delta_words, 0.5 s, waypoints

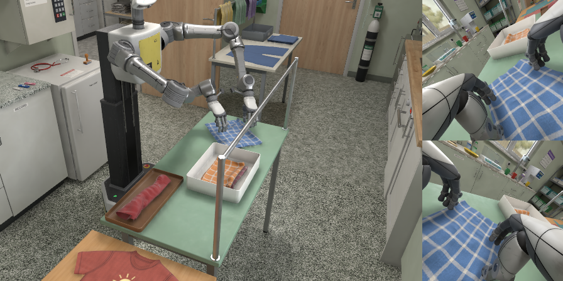R 91 965 1764, 8 100 0, 45 -3 -89, 52, tips 13 17 134, 25 85 135, 7 85 135, -12 85 131. L 240 965 1822, -6 100 -5, -32 3 95, 52, tips 13 -17 134, 25 -85 135, 7 -85 135, -12 -85 131. Base. Camera 1847, 2 51 86, 100 -4 0

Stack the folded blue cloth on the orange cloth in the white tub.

R right 3 down 43 away 1 tipright 1 open 1t500500500i500501500m500500499 L left 4 down 43 near 6 cw 3 tipleft 1 open 1t500500500i500500500m500500500r500500500 B500500500
